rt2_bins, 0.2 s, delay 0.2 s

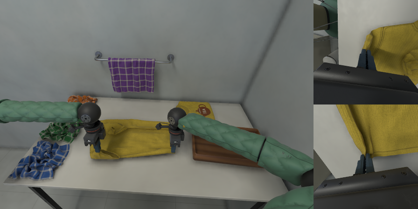R 636 -356 37, -16 1 -99, 99 0 -16, 4. L 574 9 96, -16 0 -99, 99 0 -16, 3. Base. Camera 147 -282 745, 77 3 -64, 5 -100 2

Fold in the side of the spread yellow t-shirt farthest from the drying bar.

0 135 128 130 129 138 128 255 147 128 134 129 138 128 243 128 128 128
